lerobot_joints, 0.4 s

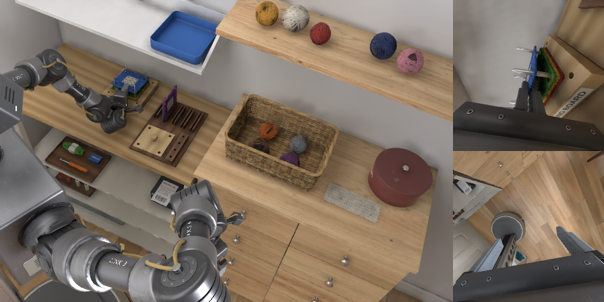R joints -13 127 16 140 -61 22 156, 327 -413 338, 0 0 -100, 0 -100 0, 110. L joints 68 29 -128 73 0 -90 -131, 668 414 74, 74 66 -12, -12 -4 -99, 5. Torso joints 854. Base. Camera -32 -734 1415, 47 39 -79, 72 -68 9
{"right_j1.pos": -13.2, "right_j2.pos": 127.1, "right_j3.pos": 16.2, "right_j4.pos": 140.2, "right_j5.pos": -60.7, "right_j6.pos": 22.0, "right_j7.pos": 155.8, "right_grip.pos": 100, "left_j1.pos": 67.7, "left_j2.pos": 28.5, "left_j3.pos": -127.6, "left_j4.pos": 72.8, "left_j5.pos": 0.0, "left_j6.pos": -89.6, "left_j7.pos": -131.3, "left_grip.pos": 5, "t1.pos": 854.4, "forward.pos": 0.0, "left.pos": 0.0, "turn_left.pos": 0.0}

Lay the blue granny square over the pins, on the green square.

{"right_j1.pos": -13.2, "right_j2.pos": 127.1, "right_j3.pos": 16.2, "right_j4.pos": 140.2, "right_j5.pos": -60.7, "right_j6.pos": 22.0, "right_j7.pos": 155.8, "right_grip.pos": 100, "left_j1.pos": 67.3, "left_j2.pos": 29.2, "left_j3.pos": -125.9, "left_j4.pos": 73.1, "left_j5.pos": -0.6, "left_j6.pos": -88.2, "left_j7.pos": -132.0, "left_grip.pos": 0, "t1.pos": 854.4, "forward.pos": 0.0, "left.pos": 0.0, "turn_left.pos": 0.0}
